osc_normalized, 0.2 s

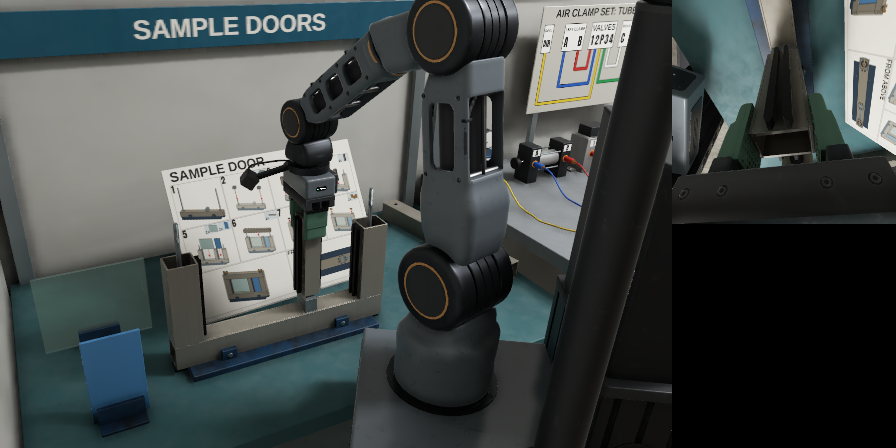R 291 -229 985, 0 0 -100, 56 -83 0, 44. Base. Camera 151 709 1453, 9 -89 -44, -99 -11 3

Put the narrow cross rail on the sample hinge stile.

[0.003, 0.003, -0.044, 0.000, 0.000, 0.000, 0.41, 0.000, 0.000, 0.000]
